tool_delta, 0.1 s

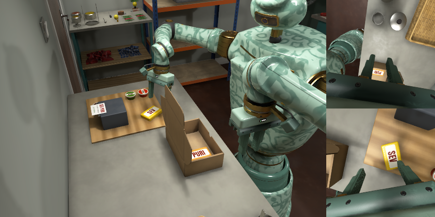R -44 606 924, -13 98 -15, -75 1 66, 78. L 201 474 480, -1 100 0, -95 -1 -31, 28. Base. Camera 1575, -2 58 81, 100 4 0

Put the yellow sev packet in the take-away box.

R507533507500500496500 L500500500 B500500500
